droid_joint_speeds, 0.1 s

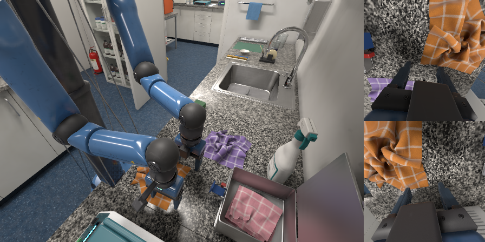R joints 3 9 97 0 -108 -90, 481 -233 54, -3 0 -100, 100 -5 -3, 70. L joints -35 28 70 1 -99 -64, 499 -81 55, -3 0 -100, -99 16 3, 68. Torso joints 815. Base. Camera 614 -431 580, -28 70 -66, 93 38 1

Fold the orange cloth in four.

[0.00, -0.02, -0.28, 0.00, 0.30, 0.00, 0.67, 0.00, 0.02, -0.35, 0.00, 0.31, 0.03, 0.64, 0.000, 0.000, 0.000, 0.00]
